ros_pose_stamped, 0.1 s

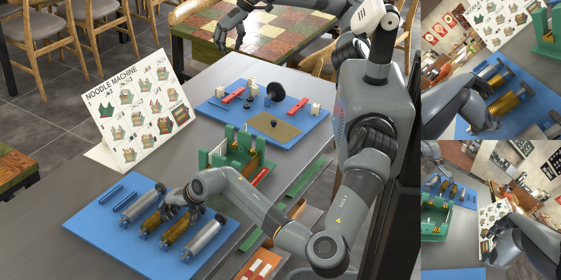R 468 -357 345, 0 -1 -100, 86 51 -1, 31, tips 17 23 123, 26 71 125, 6 71 125, -15 71 121. L 568 203 69, 0 0 -100, -87 50 0, 50, tips 17 -13 123, 27 -80 124, 6 -80 124, -16 -80 121. Base. Camera 377 1322 1172, 8 -80 -59, -100 -10 0
right_pose: {position: {x: 0.4683, y: -0.3570, z: 0.3446}, orientation: {x: 0.496, y: 0.868, z: -0.006, w: 0.001}}
right_gripper: {position: 0.0311}
right_thumb: {thumb_x: 0.0168, thumb_y: 0.0230, thumb_z: 0.1235}
right_index: {index_x: 0.0257, index_y: 0.0707, index_z: 0.1252}
right_middle: {middle_x: 0.0056, middle_y: 0.0707, middle_z: 0.1248}
right_ring: {ring_x: -0.0147, ring_y: 0.0707, ring_z: 0.1210}
left_pose: {position: {x: 0.5680, y: 0.2032, z: 0.0695}, orientation: {x: 0.499, y: -0.866, z: 0.001, w: 0.001}}
left_gripper: {position: 0.0498}
left_thumb: {thumb_x: 0.0168, thumb_y: -0.0134, thumb_z: 0.1234}
left_index: {index_x: 0.0265, index_y: -0.0796, index_z: 0.1242}
left_middle: {middle_x: 0.0056, middle_y: -0.0798, middle_z: 0.1243}
left_ring: {ring_x: -0.0155, ring_y: -0.0798, ring_z: 0.1208}
base: {forward: 0.0000, left: 0.0000, turn_left: 0.000}

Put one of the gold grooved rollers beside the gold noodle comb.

right_pose: {position: {x: 0.4685, y: -0.3565, z: 0.3445}, orientation: {x: 0.496, y: 0.868, z: -0.006, w: 0.001}}
right_gripper: {position: 0.0313}
right_thumb: {thumb_x: 0.0167, thumb_y: 0.0231, thumb_z: 0.1235}
right_index: {index_x: 0.0260, index_y: 0.0698, index_z: 0.1252}
right_middle: {middle_x: 0.0056, middle_y: 0.0701, middle_z: 0.1247}
right_ring: {ring_x: -0.0149, ring_y: 0.0715, ring_z: 0.1214}
left_pose: {position: {x: 0.5682, y: 0.2032, z: 0.0473}, orientation: {x: 0.499, y: -0.866, z: 0.001, w: 0.000}}
left_gripper: {position: 0.0497}
left_thumb: {thumb_x: 0.0169, thumb_y: -0.0132, thumb_z: 0.1234}
left_index: {index_x: 0.0266, index_y: -0.0791, index_z: 0.1242}
left_middle: {middle_x: 0.0056, middle_y: -0.0793, middle_z: 0.1243}
left_ring: {ring_x: -0.0157, ring_y: -0.0794, ring_z: 0.1208}
base: {forward: 0.0000, left: 0.0000, turn_left: -0.001}
